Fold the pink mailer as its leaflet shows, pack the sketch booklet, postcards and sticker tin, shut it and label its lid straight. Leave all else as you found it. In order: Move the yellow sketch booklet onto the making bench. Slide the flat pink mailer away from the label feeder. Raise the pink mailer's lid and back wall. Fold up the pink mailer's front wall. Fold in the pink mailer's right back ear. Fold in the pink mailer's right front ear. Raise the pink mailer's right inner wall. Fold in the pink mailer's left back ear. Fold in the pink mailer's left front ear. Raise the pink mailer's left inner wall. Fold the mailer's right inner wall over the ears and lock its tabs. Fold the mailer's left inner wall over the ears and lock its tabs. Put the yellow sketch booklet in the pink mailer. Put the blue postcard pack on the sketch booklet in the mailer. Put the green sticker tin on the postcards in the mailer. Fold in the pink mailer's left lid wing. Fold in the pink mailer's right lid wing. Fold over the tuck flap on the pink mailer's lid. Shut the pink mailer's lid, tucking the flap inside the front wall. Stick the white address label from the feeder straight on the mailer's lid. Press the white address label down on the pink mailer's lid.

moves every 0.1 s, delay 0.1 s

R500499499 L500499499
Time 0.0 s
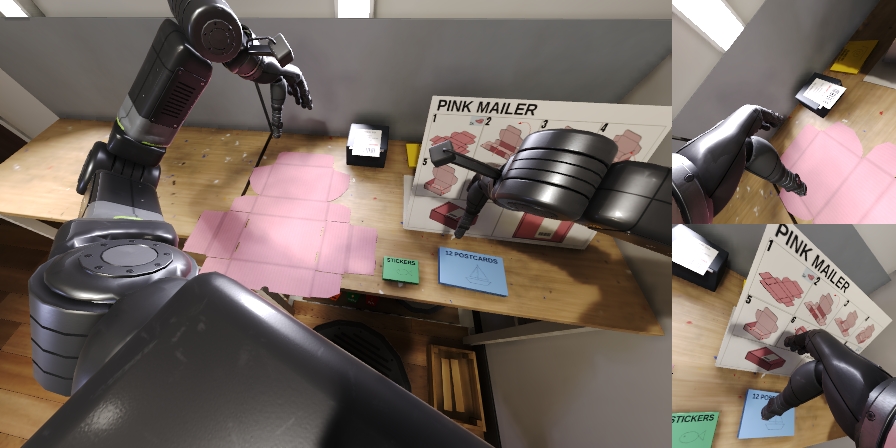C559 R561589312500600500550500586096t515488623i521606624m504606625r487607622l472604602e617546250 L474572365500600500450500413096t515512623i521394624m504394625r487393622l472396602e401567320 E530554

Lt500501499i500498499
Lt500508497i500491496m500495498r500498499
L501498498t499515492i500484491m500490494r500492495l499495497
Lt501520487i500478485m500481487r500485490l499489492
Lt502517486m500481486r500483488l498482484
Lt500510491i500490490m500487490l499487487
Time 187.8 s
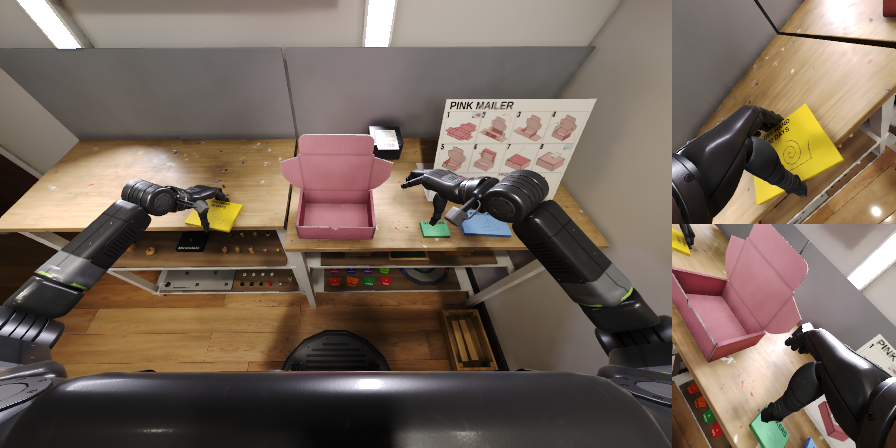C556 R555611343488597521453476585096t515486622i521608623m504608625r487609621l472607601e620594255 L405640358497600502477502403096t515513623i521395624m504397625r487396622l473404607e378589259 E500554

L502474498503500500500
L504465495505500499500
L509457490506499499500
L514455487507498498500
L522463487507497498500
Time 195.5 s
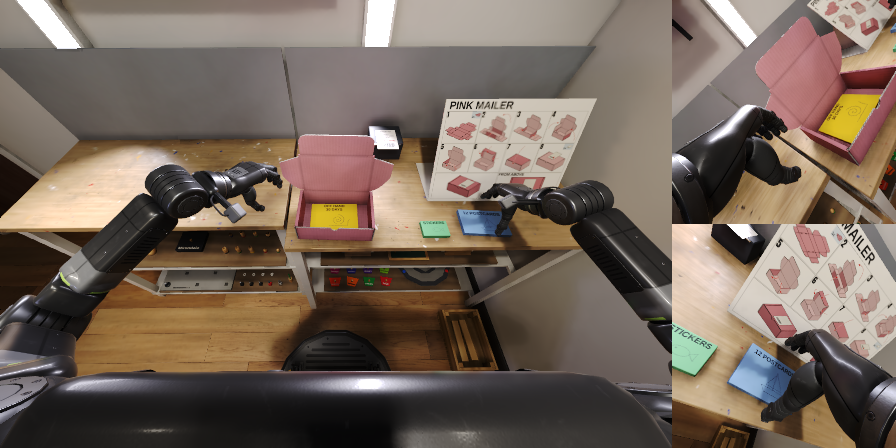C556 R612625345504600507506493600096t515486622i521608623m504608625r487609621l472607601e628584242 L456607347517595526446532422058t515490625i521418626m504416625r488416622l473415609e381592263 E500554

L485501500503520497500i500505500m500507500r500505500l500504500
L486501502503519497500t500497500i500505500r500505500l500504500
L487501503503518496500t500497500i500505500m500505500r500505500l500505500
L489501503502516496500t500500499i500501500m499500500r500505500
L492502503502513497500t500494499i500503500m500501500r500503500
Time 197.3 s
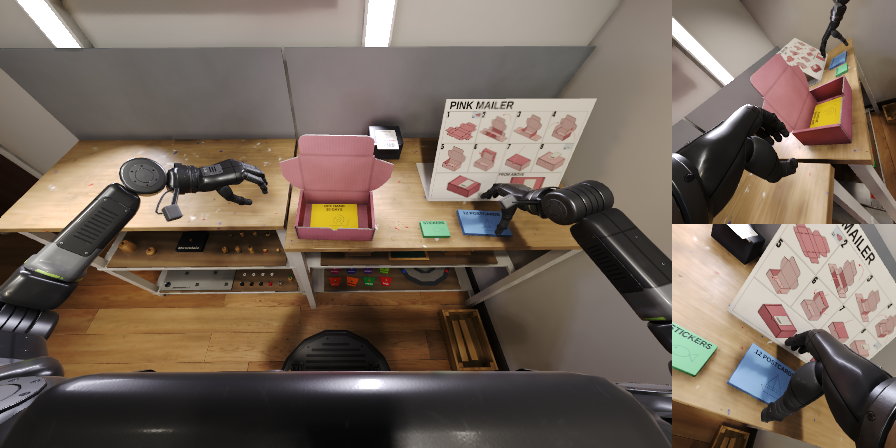C556 R612625345504600507506493600096t515486622i521608623m504608625r487609621l472607601e628584242 L448608348537591520421542456036t515479624i521428625m504428625r488427622l473425609e377586261 E500554

R504525509494500500500t500505502i500495502m500498501
R504531508t500502501i500497501m500497501r500498501
R502528504t500502500m500499500r500496500l500496502
R500521500t500507502i500496501m500497500r500495500l500496502
R499514499t500502501i500496500m500496500l500498501
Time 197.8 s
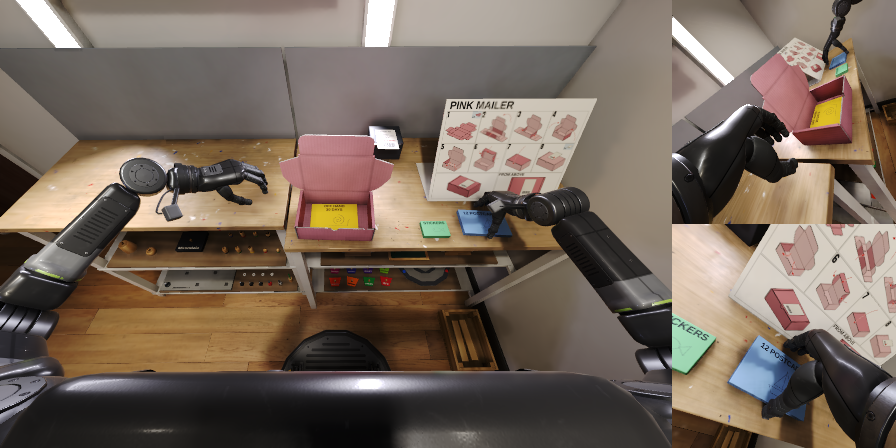C556 R614638348503600502506498600096t515489623i521602625m504606625r487604622l472602604e625589246 L448608348537591520421542455036t515479624i521428625m504428625r488427622l473425609e377586261 E500554

R500507499m500495500r500495500l500501499
Rt500501500i500506498m500495500r500495500l500502499
Rt500501500m500495500r500495500
Rm500495500r500495500
Rm500495500r500495500 L500499500
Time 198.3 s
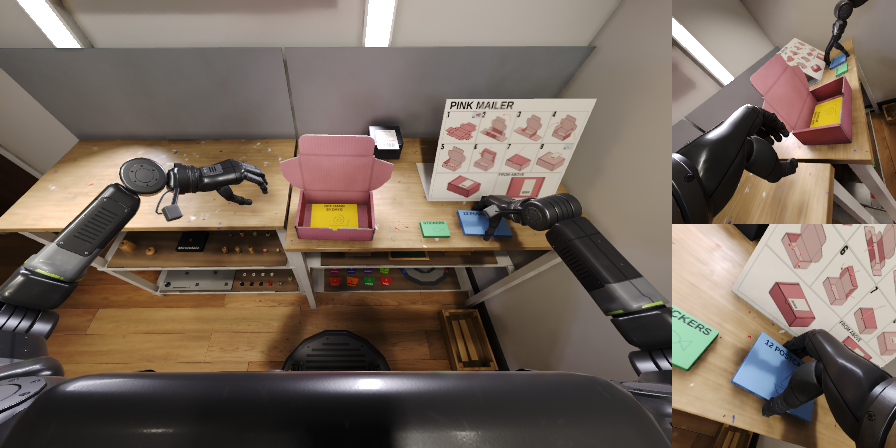C556 R614640348504600502506498600093t515491624i521600626m504599625r487596621l472603603e624591245 L448608348537591520421542456036t515479624i521428625m504428625r488427622l473425609e377586261 E500554

Rm500495500r500499500
Rm500495500r500501500
Rm500495500
Rt500507501i500502499m500499500r500499500l500497502
Rt500514503i500498501m500498501r500498500l500493504
Rt500521503i500495501m500496500r500497500
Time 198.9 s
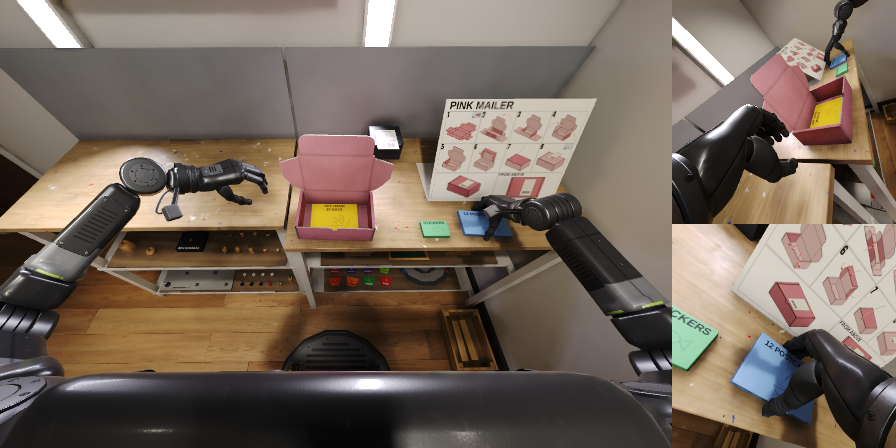C556 R614640348504600502506498600090t515492624i521600626m504595625r487595621l472601604e624591245 L448608348537591520421542456036t515479624i521428625m504428625r488427622l473425609e377586261 E500554

Ri500495501m500494500r500497500
Ri500495501m500492500r501496501l500498501
Rm501491500r501495501
hold
Rr500496500
R500499500t499517502r500497500
R500494500
R499486499
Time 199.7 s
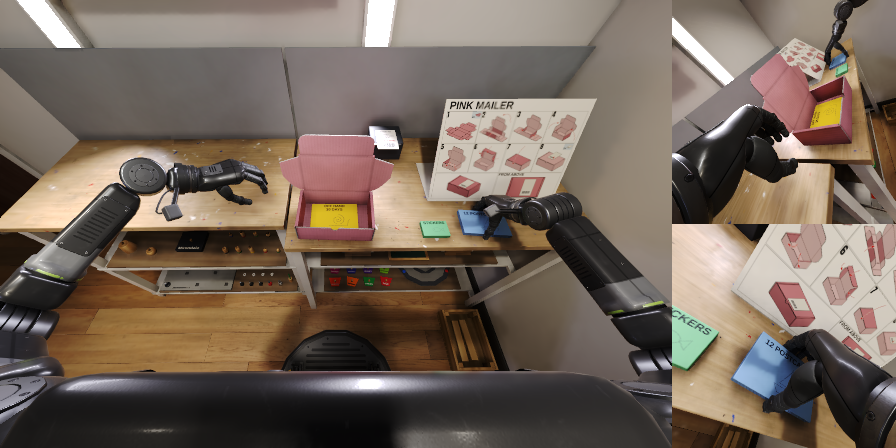C556 R614640348504600502506498600085t516496625i521597627m504595625r487595622l472595607e624591246 L448608348537591520421542456036t515479624i521428625m504428625r488427622l473425609e377586261 E500554

R498476498502500500500
R496467495504500500500
R492460491506500500500
R487457488507500500500
R480464488507499499500
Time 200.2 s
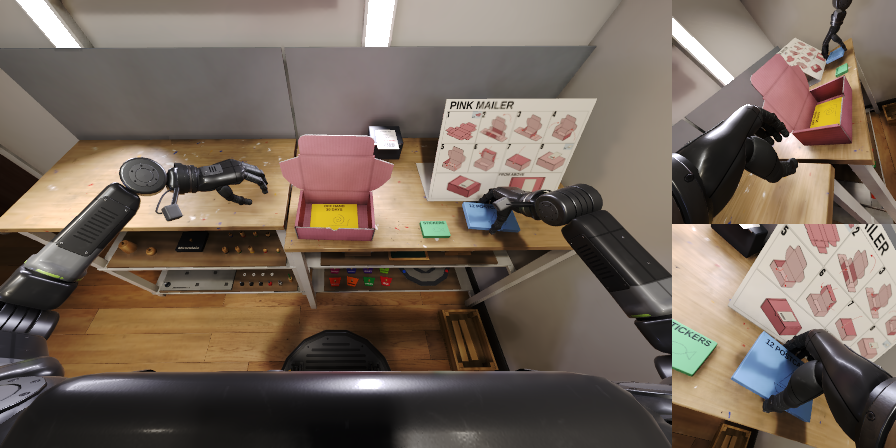C556 R612628346504600507506493600085t516496625i521597627m504595625r487595622l472595607e627585242 L448608348537591520421542456036t515479624i521428625m504428625r488427622l473425609e377586261 E500554

R473474490505499499500
R466486495503499500500t498516502r500496500
R461493500501499501500
R455497503501498501500
R452498503
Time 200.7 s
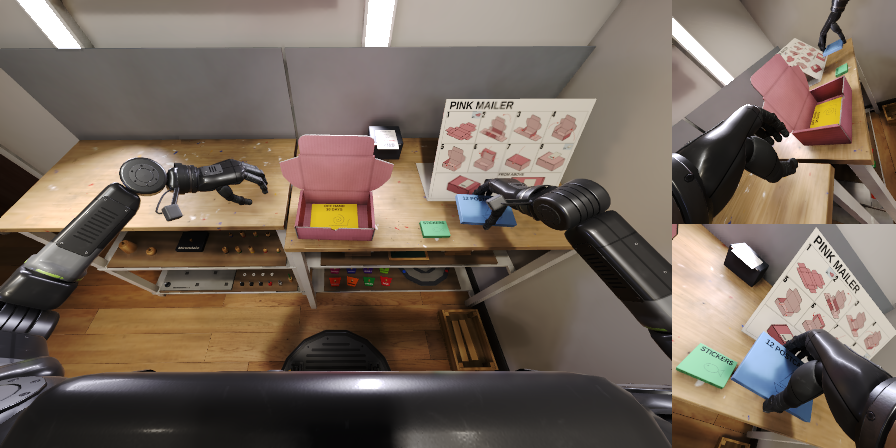C556 R598617343504599515505485599085t515496625i521597627m504595625r487595621l472595607e628585241 L448608348537591520421542456036t515479624i521428625m504428625r488427622l473425609e377586261 E500554

R447498503501499501500
R444498504501499501500
R441498504
R439498504500499501500
R439498505500498502500
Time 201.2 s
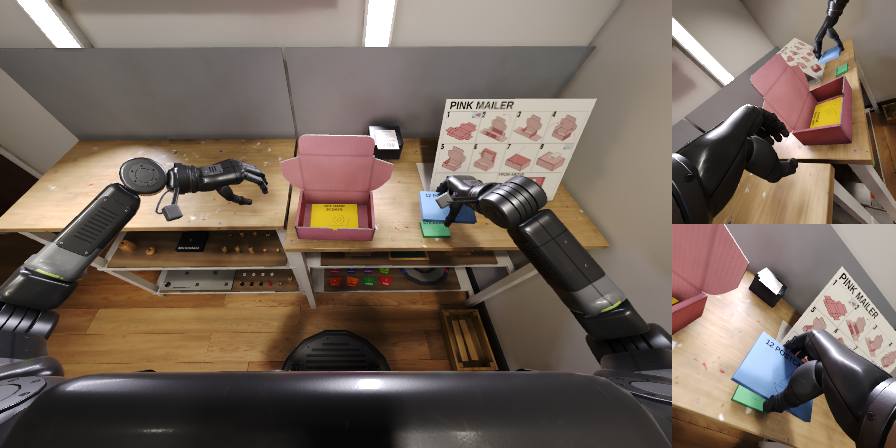C556 R571616345503599516503484599085t515496625i521597627m504595625r487595621l472595607e616599254 L448608348537591520421542456036t515479624i521428625m504428625r488427622l473425609e377586261 E500554

R440498505
R441499504t497516502r501495501
R442499503501500501500
R445499503
R447499503501499500500r500496500
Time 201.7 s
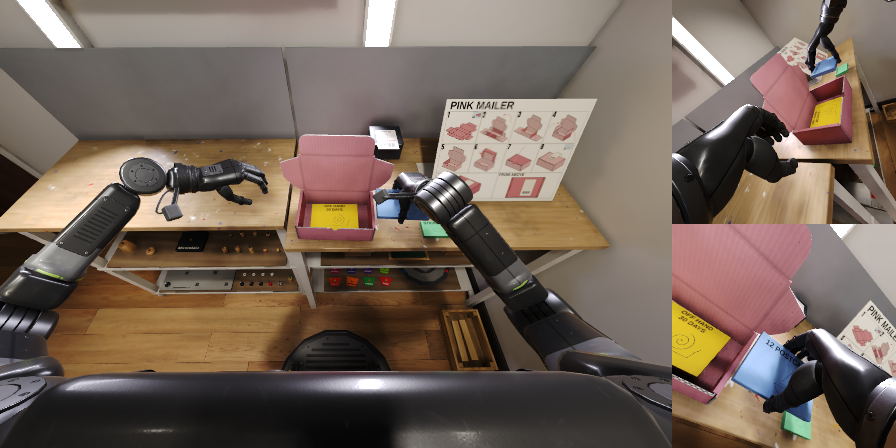C556 R541616347500599517502483599085t514496625i521597627m504595625r488595622l472595607e595609271 L448608348537591520421542455036t515479624i521428625m504428625r488427622l473425609e377586261 E500554

R448500502502499500500
R448502502
R449504502502500500500e460502515
R451504502t499516502e462500513
R458505501502500500500e467500508
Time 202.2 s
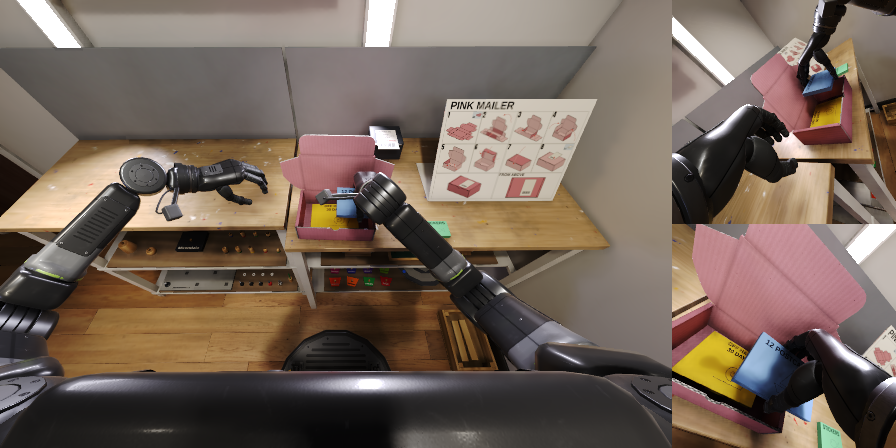C556 R517616349500598519501481598085t514496625i521597627m504595625r487595622l472595607e573612280 L448608348537591520421542455036t515479624i521428625m504428625r488427622l473425609e378586261 E500554

R467503501e473500505
R482502500501500501500e485500503
hold
R501499499
hold
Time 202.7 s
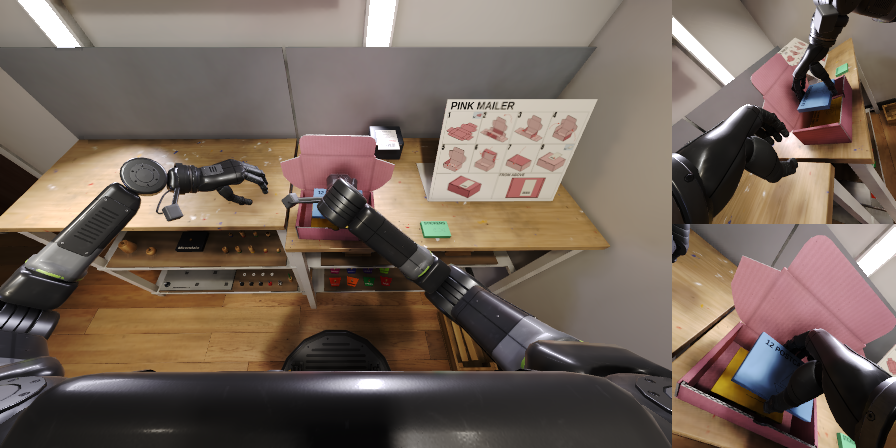C556 R500619350501598521501479598085t514496625i521597627m504595625r487595622l472595607e563612283 L448608348537591520421542455036t515479624i521428625m504428625r488427622l473425609e378586261 E500554

Rt500516502m500492500
hold
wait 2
R501498498
hold
hold
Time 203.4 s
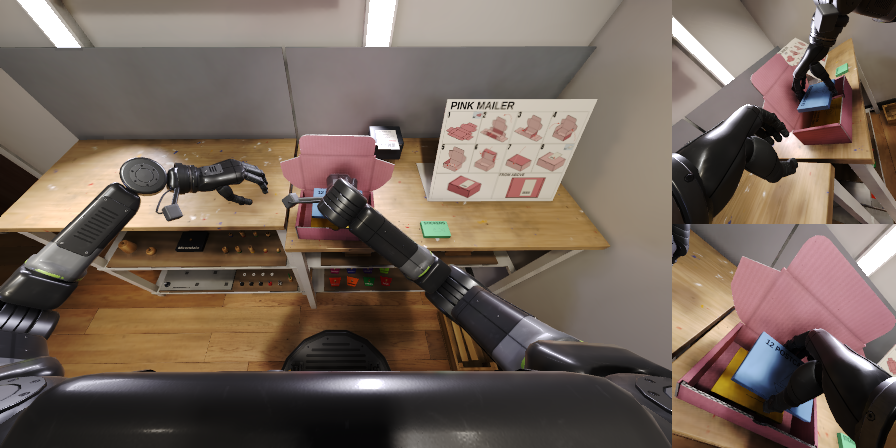C556 R500619350500598521501479598085t515496625i521597627m504595625r487595622l472595607e563612283 L448608348537591520421542455036t515479624i521428625m504428625r488427622l473425609e378586261 E500554

hold
R501514501499501500500
R501528502498502500500
R501533502496502500500
R501528502496501500500
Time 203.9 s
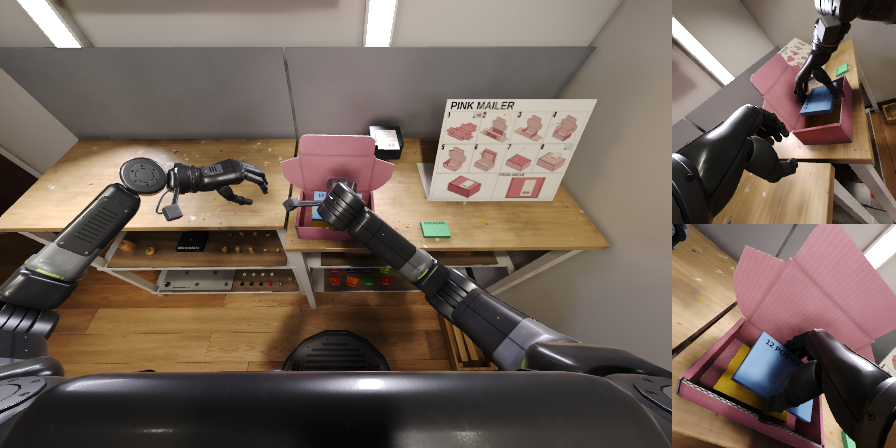C556 R500622350500598520502480598085t515496625i521597627m504595625r487595622l472595607e563614281 L448608348537591520421542455036t515479624i521428625m504428625r488427622l473425609e378586261 E500554

R501522502495500500500
R501516501494500500500
R500508501
hold
Rt499515502
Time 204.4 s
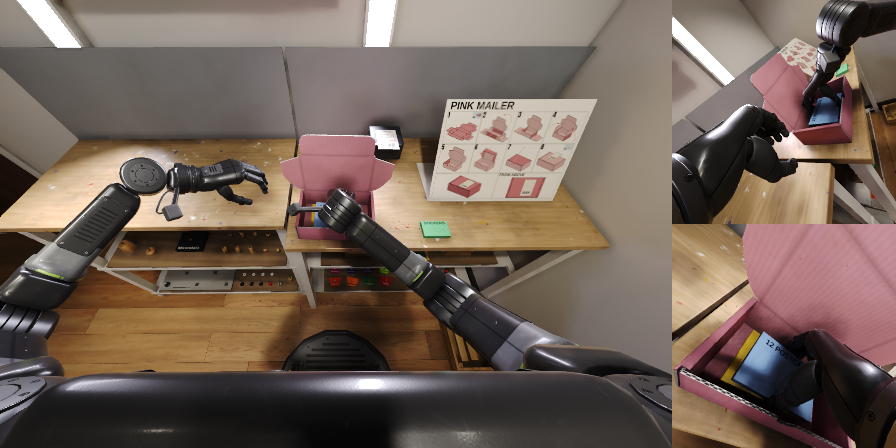C556 R500635351501599511503489599085t515496625i521597627m504595625r487595622l472595607e562615279 L448608348537591520421542455036t515479624i521428625m504428625r488427622l473425609e378586261 E500554

hold
hold
R502499498t499507501i500498500m500496500r500498500
Rt500501500i500499500m500499500r500500501
R501499498t500499500i500501500m500501500r500501500l500501500
R500498498t500499500i500502500m500502500r500502500l500502499
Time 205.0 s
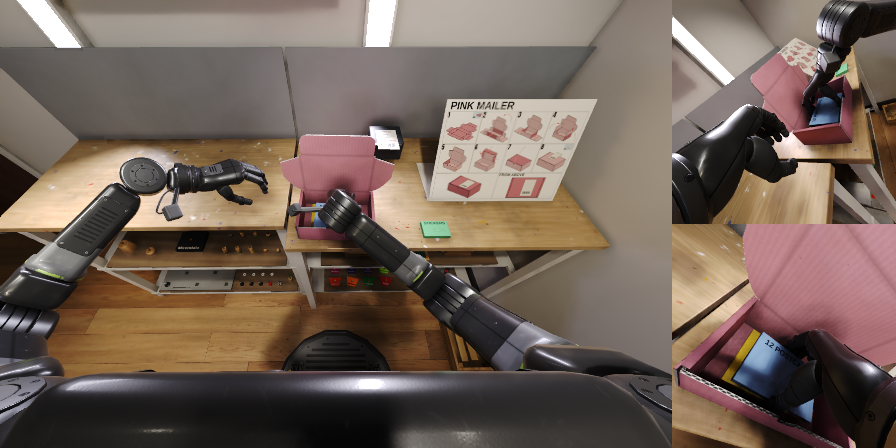C556 R500635351501599511503489599086t515494625i521597626m504595625r487595622l472595607e562615279 L448608348537591520421542455036t515479624i521428625m504428625r488427622l473425609e378586261 E500554

Rt500499500i500502500m500502500r500502500l500503499
R501497498r500502500
R501490498503500500500m500505500r500505500l499505498
R501481498506500500500t500499500i500502499m500505500r500506500l500505497e504497503
R501469497507500500500i500503499l500504498e503495507
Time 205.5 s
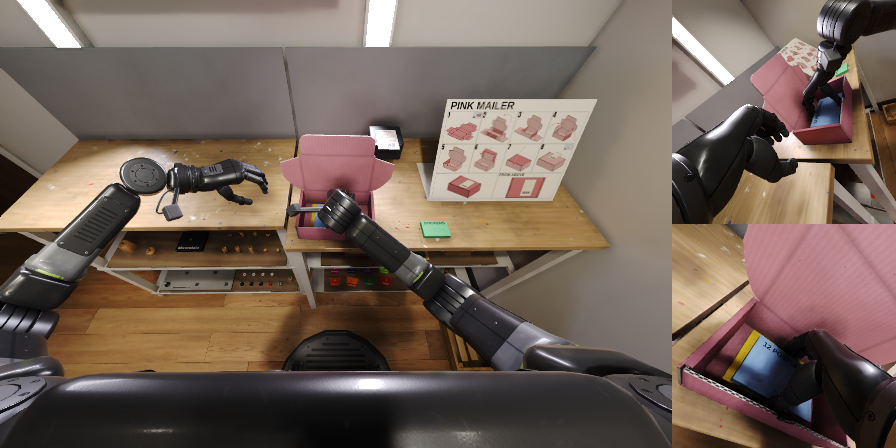C556 R500633350501599512503488599091t515492624i521599626m504599626r487599622l472598606e562615279 L448608348537591520421542455036t515479624i521428625m504428625r488427622l473425609e378586261 E500554

R503461497506500500500t500499500i500504499e500493510
R504462497e498493511
R508467497502500500500e501492510
R521475495
R535482493
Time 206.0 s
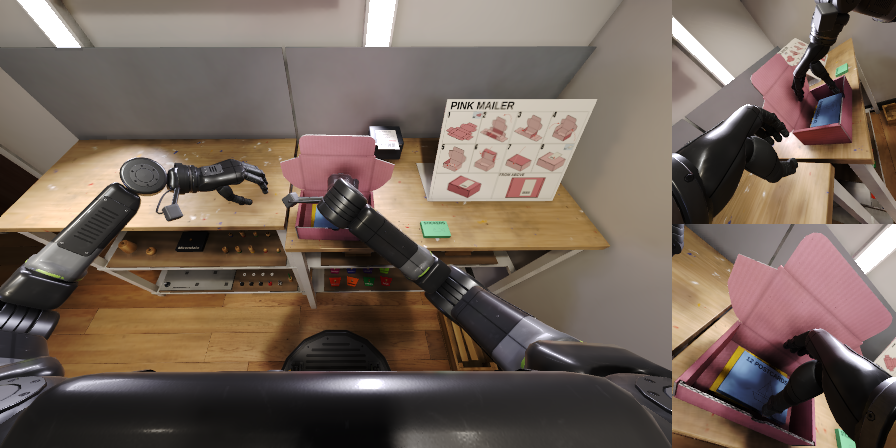C556 R501617349501598521503479598095t515491624i521602626m504602626r487603622l472602604e563612283 L448608348537591520421542455036t515479624i521428625m504428625r488427622l473425609e378586261 E500554

R547488493
R552491492t500503500i500499500m500498500r500498500l500498501
R554494493i500497500m500497500r500496500l500497501
R552496492499500499500t500505500i500496500m500496500r500496500l500497502e544495483
R553500489499499497500t500504500i500496500m500495500r500496500l500497502
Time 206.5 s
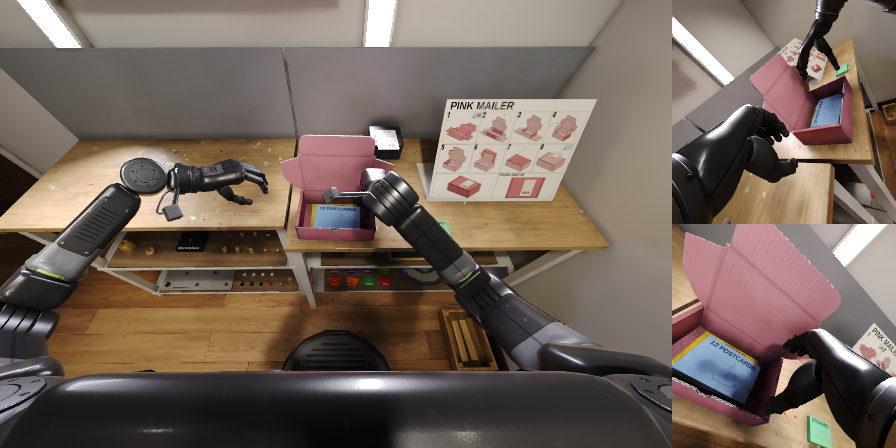C556 R523611346501598521503479598091t515494624i521600626m504601625r487602622l472600605e580612278 L448608348537591520421542456036t515479624i521428625m504428625r488427622l473425609e378586261 E500554

R554502484498499495500t500505500i500496500m500495500r500496500l500498501
R556504480497498493500t500505500i500496500m500495500r500496500l500498501
R555504479497498493500t500505500i500496500m500495500r500496500l500496502
R552504481497499494500i500496500m500496500r500496500
R548504485497499495500t500504500i500499500m500499500r500496500
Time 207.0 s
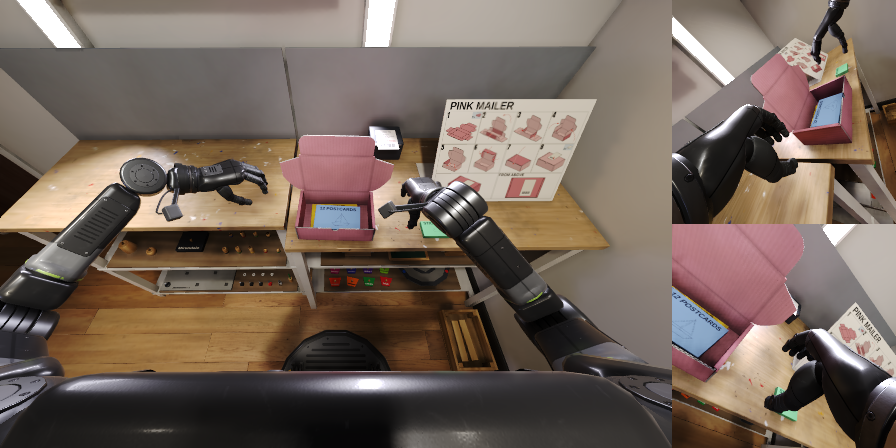C556 R551612338509598518499482598077t515501624i521593626m504593625r487595622l473595607e603607264 L448608348537591520421542456036t515479624i521428625m504428625r488427622l473425609e377586261 E500554

R541508495496500496500t500509500i500497500m500498500
R535515505495500498500t500501500i500501500m500499500
R528527514494501499500t500497500i500499500
R522533517494501500500t500495500
R513524513
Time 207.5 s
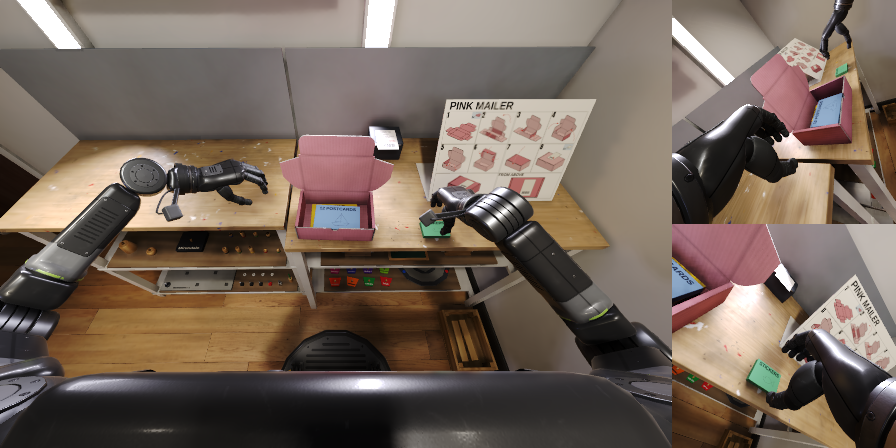C556 R569617336514598511498489599069t515507624i521591626m504591625r487592622l472593608e616600253 L448608348537591520421542456036t515479624i521428625m504428625r488427622l473425609e377586261 E500554

hold
hold
hold
R500500499
R500502500t500503500i500499500m500497500r500498500l500498501
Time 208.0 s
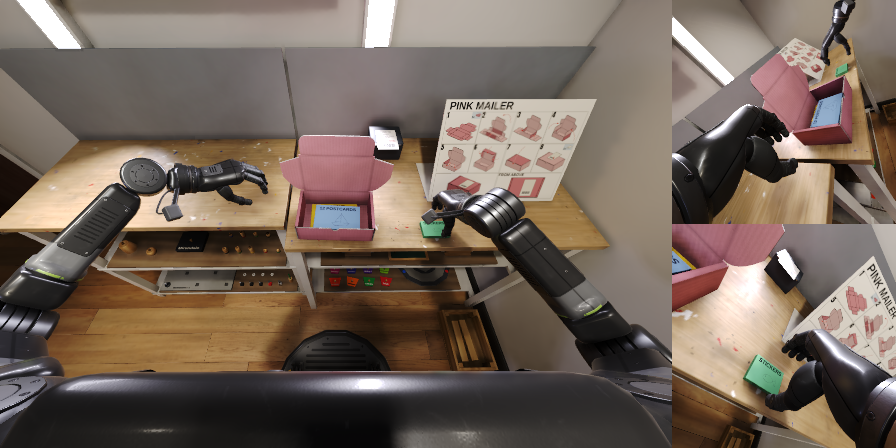C556 R574625339514599507498493600072t515503624i521591626m504591625r487592622l472593608e616600252 L448608348537591520421542456036t515479624i521428625m504428625r488427622l473425609e377586261 E500554

R502513505497501500500t500502500i501500500m500499500r500496500l500497501
R504524508495501500500t500508500i500497500m500498500l500497501
R503529507496500500500t500502500m500498500
R501528503498500500500t500505500r500496500l500496500e497504498
R500522500t500501500m500498500r500498500l500497500
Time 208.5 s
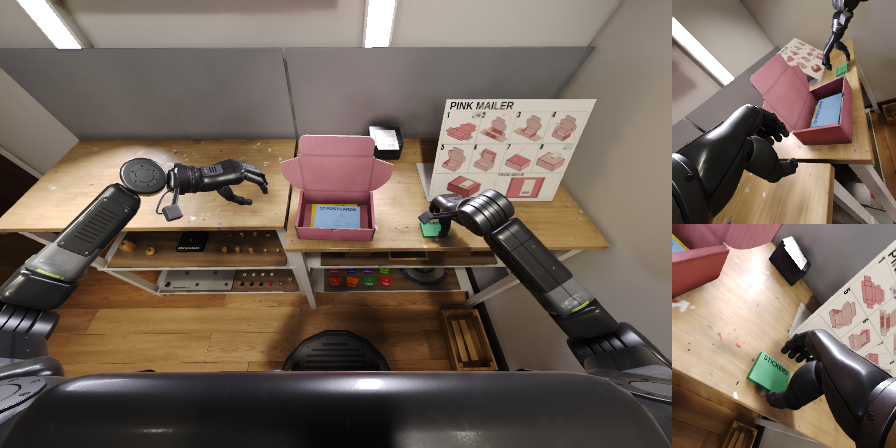C556 R575632341514599503499497600066t515508624i521589626m504589625r487588622l473590609e614602253 L448608348537591520421542456036t515479624i521428625m504428625r488427622l473425609e377586261 E500554

R501514499t500504500i500496500m500495500r500495500l500495500
R500507500t500504500m500495500r500495500l500495500
Rt500504500i500496500m500495500r500495500l500495500
Rt500504500i500496500m500495500r500495500l500495500
Rt500504500i500496500m500495500r500495500l500495500
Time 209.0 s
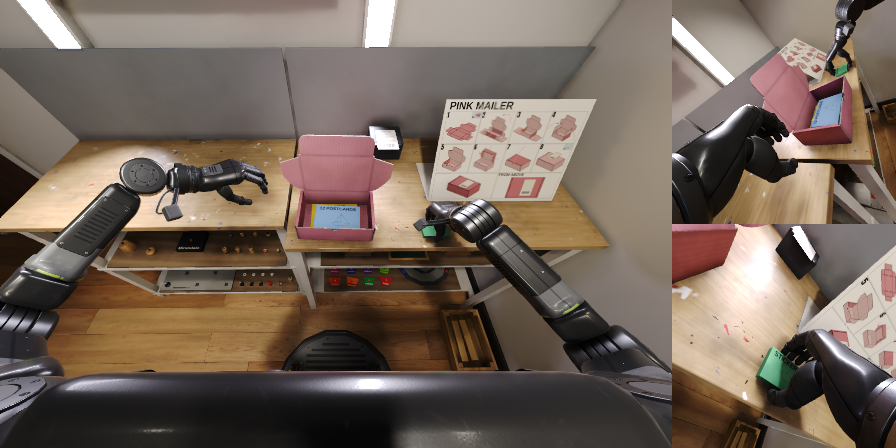C556 R575640342514599502499499600058t515511624i521584626m504583626r487581622l473582609e613603252 L448608348537591520421542456036t515479624i521428625m504428625r488427622l473425609e377586261 E500554

Rt500504500i500496500m500495500r500495500l500495500
Rt501500500i500495500m500499500r500495500l500495500
Ri500495500r500500499l500495500
Ri500495500r500501500l500495500
Rt500501500i500495500l500495500
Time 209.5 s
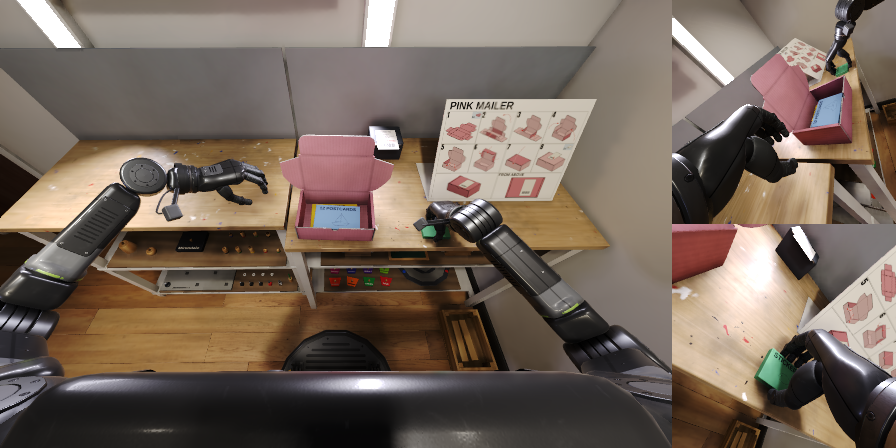C556 R575640342514599502499498600053t515511624i521580626m504579626r487576622l473575609e613603252 L448608348537591520421542456036t515479624i521428625m504428625r488427622l473425609e377586261 E500554

Rt500504500i500498500m500498500l500502500
Rt500511499i500496499m500497499r500499500
Rt501517498i500492499m500495499r500498499
Rt501519498i500491499r500497499
Rt502519498i500489499m500493499l499500500
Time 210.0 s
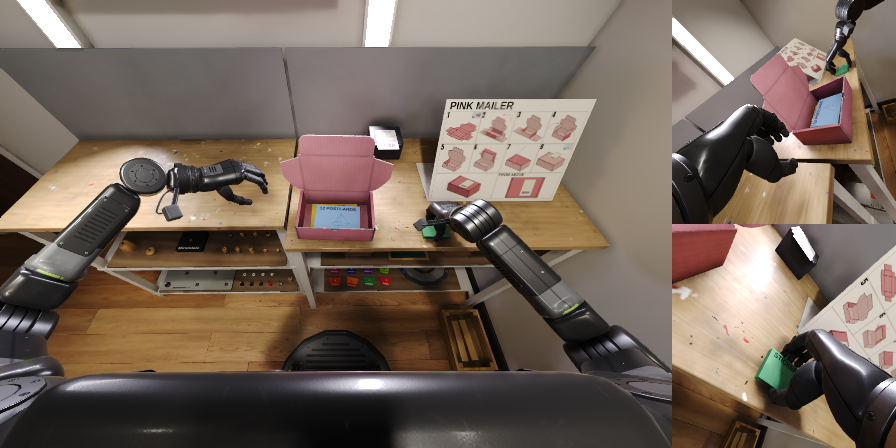C556 R575640342514599502499498600051t515512624i521578625m504578625r487578622l473574609e613603252 L448608348537591520421542456036t515479624i521428625m504428625r488427622l473425609e377586261 E500554

Rl499499500
hold
R501499499i500489498l500499500
R501494499
R500486498
R499475497503500500500
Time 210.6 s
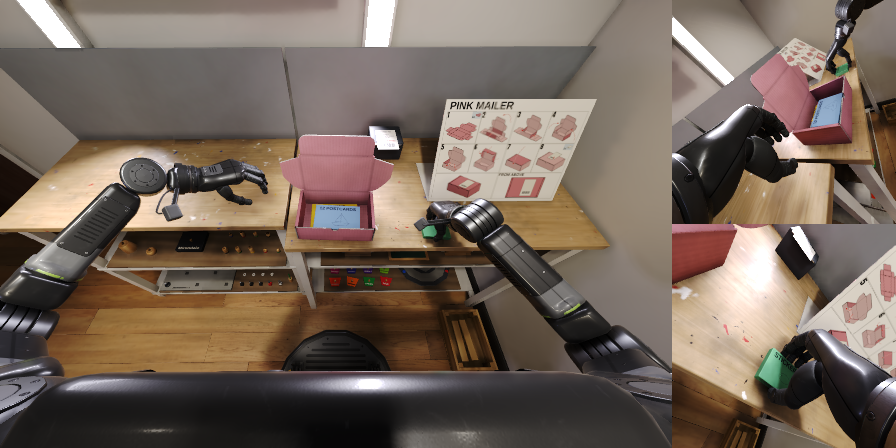C556 R575639341514599502499499600050t516513624i521578625m504577626r487576621l472573609e613603252 L448608348537591520421542456036t515479624i521428625m504428625r488427622l473425609e377586261 E500554

R497466495505499500500t500519497
R493458490507495500500
R489455486507490500500
R482465487506485500500
R476478493504483501500
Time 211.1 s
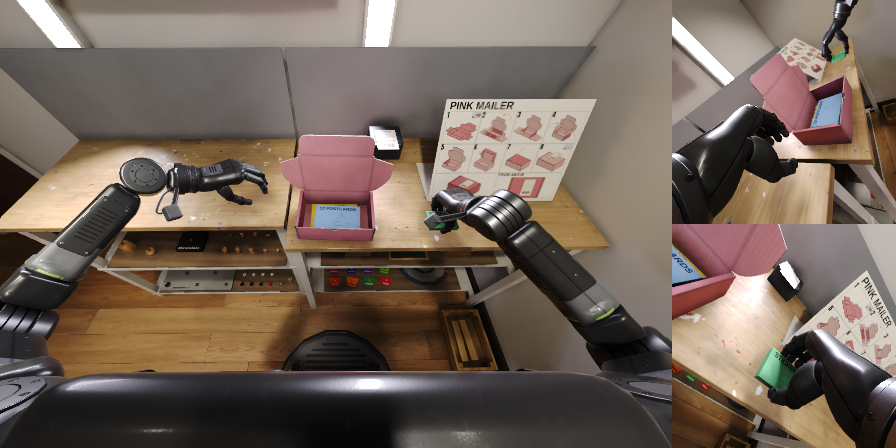C556 R571620338513598513490489599050t516513624i521578625m504577626r487576621l472573609e618598251 L448608348537591520421542456036t515479624i521428625m504428625r488427622l473425609e377586261 E500554

R469488500502481501500
R463493504501479501500
R458496507501479501500
R454497509501479501500
R451498510500480500500
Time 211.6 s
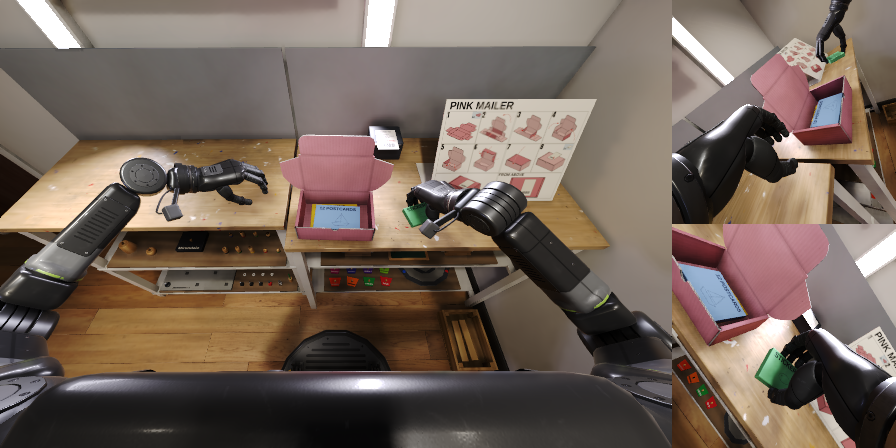C556 R553616339506598519457485589050t516513624i521578625m504577626r487576621l472573609e617597257 L448608348537591520421542455036t515479624i521428625m504428625r488427622l473425609e377586261 E500554

R450498510500482500500
R450498509500485501500
R451499509500489501500
R450503508500492500500
R449507508499495499500
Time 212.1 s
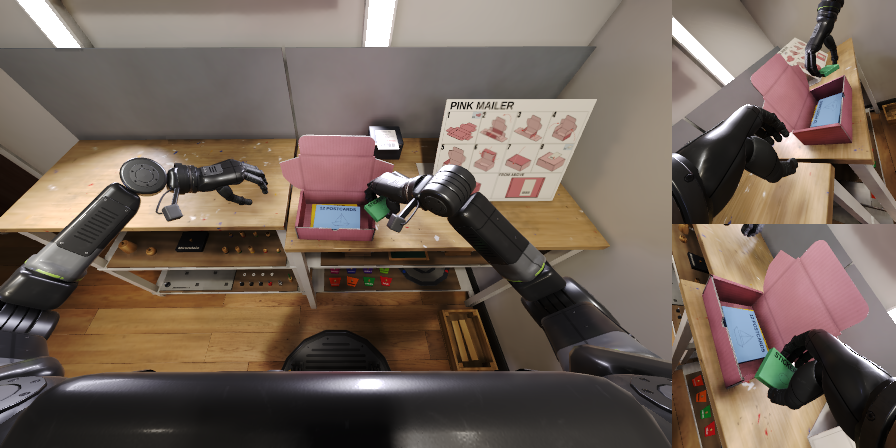C556 R528615344501598520435485575050t516513624i521578625m504577626r487576621l472573609e603602272 L448608348537591520421542455036t515479624i521428625m504428625r488427622l473425609e377586261 E500554

R453511507498497498500
R461511506498498497500
R477507503
Rt499519497m501493498r501499501
R501499499500500501500
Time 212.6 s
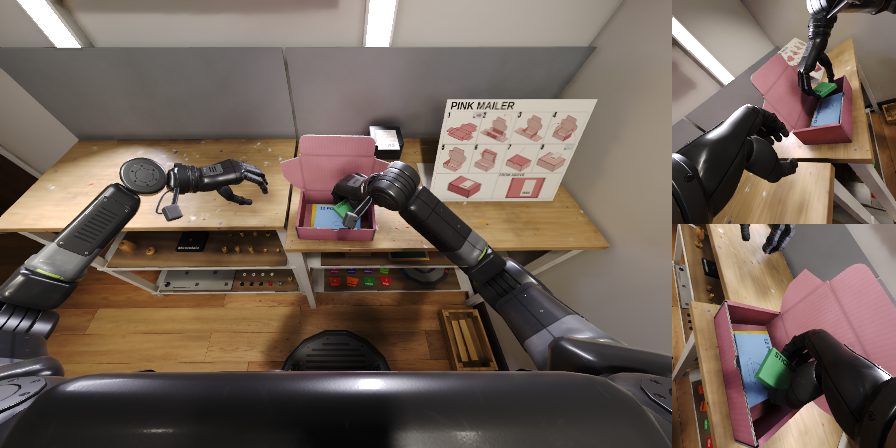C556 R509620347504598517431490572050t516513624i521578625m504577626r487576621l472573609e586605283 L448608348537591520421542455036t515479624i521428625m504428625r488427622l473425609e378586261 E500554

hold
hold
R500512504499500499500r500497499
R498525508498500498500
R498529507497500498500
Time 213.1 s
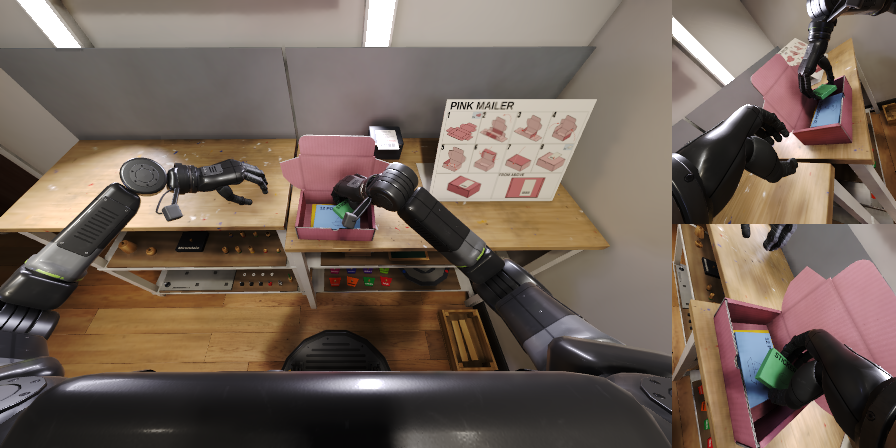C556 R509622348504599517431490572050t514513624i521578625m504577626r488576622l472573609e585606283 L448608348537591520421542456036t515479624i521428625m504428625r488427622l473425609e378586261 E500554

R500523504498500498500
R501515501499500498500
R501510500499500499500t501515498i500492499m500495499r500499500
R501505499t500505500i500497500m500498500
Rt500499500i500501500m500501500r500501500l500501500
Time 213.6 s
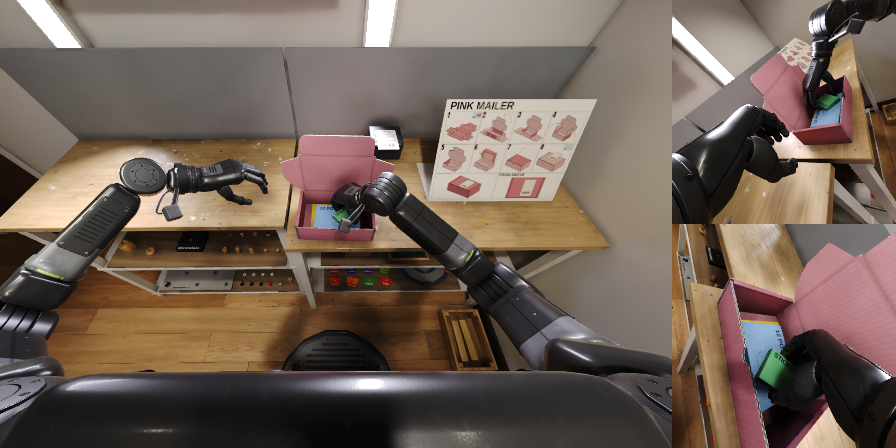C556 R508632350507599513431495572050t514512624i521577625m504577626r488576621l472573609e583607282 L448608348537591520421542455036t515479624i521428625m504428625r488427622l473425609e378586261 E500554

R501502499t500499500i500501500m500501500l500502500
Rt500498500i500502500m500502500r500502500l500503500
Rt500498500i500502500m500502500r500503500l500503500
Rt501494500i500506500m500507500r500508500l500507500
Rt501493500i500506500r500509500l500513500
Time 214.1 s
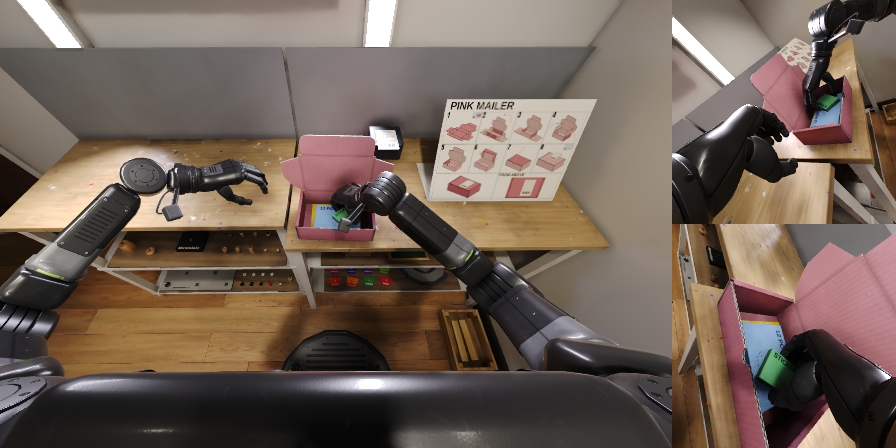C556 R508633350507599513431496572055t514511624i521581625m504580626r488579622l472577609e583607283 L448608348537591520421542455036t515479624i521428625m504428625r488427622l473425609e378586261 E500554

Rl500511500
Rt502494500
hold
hold
hold
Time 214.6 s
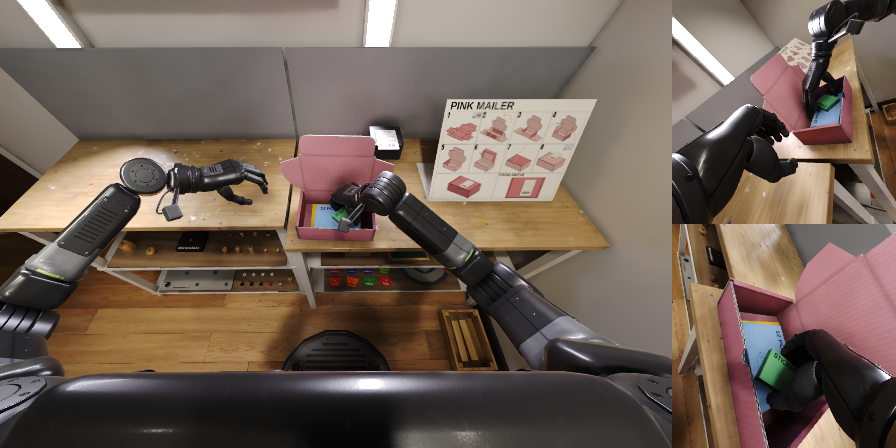C556 R508633350507599513431496572065t515505624i521586625m504586626r488587622l472589609e583607283 L448608348537591520421542456036t515479624i521428625m504428625r488427622l473425609e378586261 E500554

hold
R502501498
Rt502498501
hold
Rt502499500m500500499
R501501499t502500500
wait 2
R502488499501500504500 L499500515501498500500
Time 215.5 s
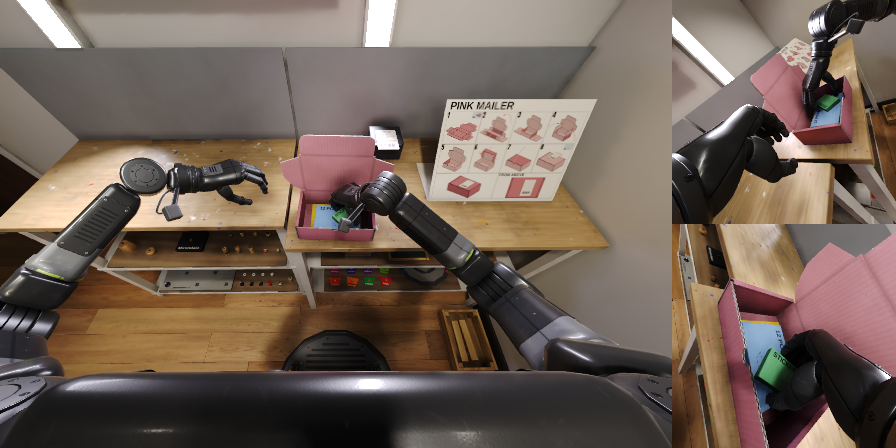C556 R508632350507599513431496572066t515505625i521586625m504586625r488587622l472589609e583607282 L448608348537591520421542456036t515479624i521428625m504428625r488427622l473425609e378586261 E500554

R503478498502500507500t501501500i500497500m500497501r500497500l500497500 L498501528501496500500
R504477498502499508500t499504500r500496500l500496500 L500500524500497500500
R505487497501499507500t499507500i500495500m500495500r500495500l500495500
R504493497501499506500t499504500i500495500m500495500r500495500l500496500
R502497498501499506500t499505500i500495500m500495500r500495500l500496500
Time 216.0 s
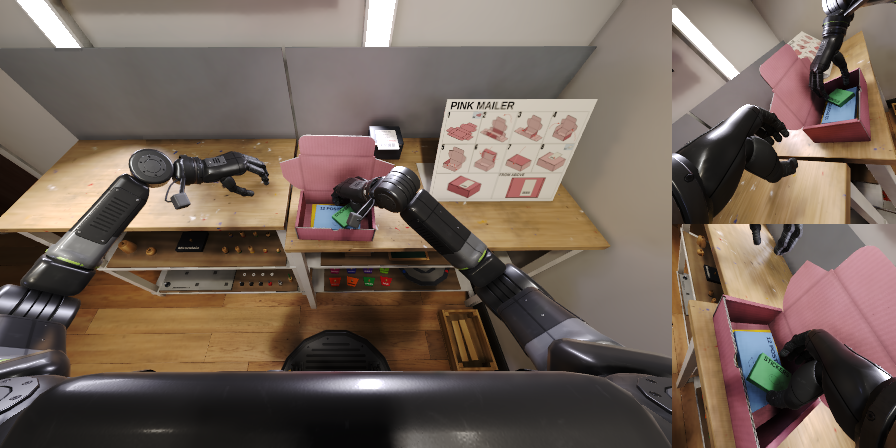C556 R509625349497599515431487571057t516510625i521582625m504582625r488582622l473584609e586607281 L447609356536591522423542453036t515479624i521428625m504428625r488427622l473425609e381588266 E500554

R500498499500498505500t499508500i500495500m500495500r500495500l500496500
R499500501500498504500t500506500i500495500m500495500r500495500l500496500
R499500501500498504500t500509500i500495500m500495500r500495500l500496500
R499500501500498504500i500495500m500495500r500495500l500494500
R499499501500498503500i500495500m500495500r500495500l500496500
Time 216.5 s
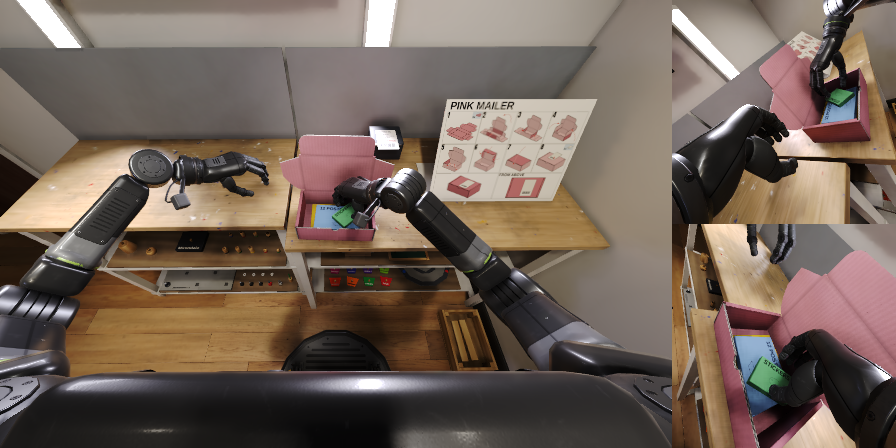C556 R508625349489598515430482569042t515517625i521575625m504575626r488576622l473578609e588607279 L447609356536591522423542453036t515479624i521428625m504428625r488427622l473425609e381588266 E500554

R499500501500499502500t500505500i500495500m500495500r500495500l500496500
R500500500500499501500t500505500i500495500m500495500r500495500l500496500
R499500500500499501500t500502500i500499500m500499500r500496500l500495500
R500504500t500506498i500497499m500498499
R500510500t500502500i500498500m500499500
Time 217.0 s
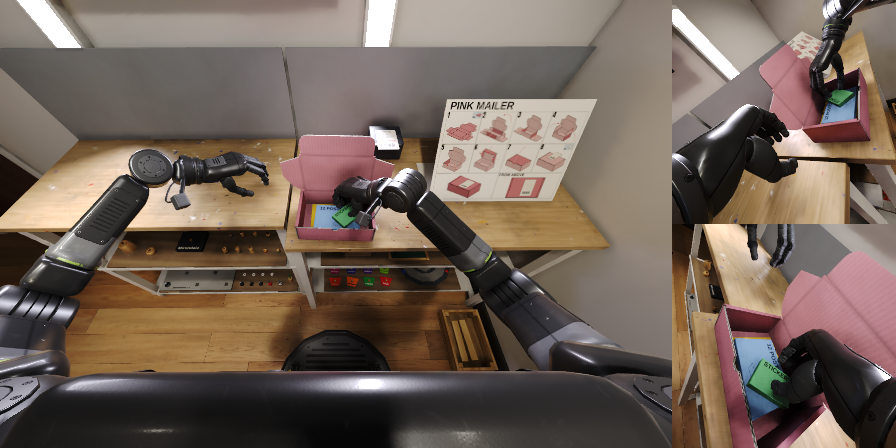C556 R507626350485598515429479567028t515525625i521568625m504568626r488567622l473570609e588608279 L447609356536591522423542453036t515479624i521428625m504428625r488427622l473425609e381588266 E500554

R500515500t500505499i500497500m500498500
R500514500t501508498i500496499m500498499
R501511499t500499500i500501500m500499500
R501510499t500495501i500501500
Rt499491503i500502501
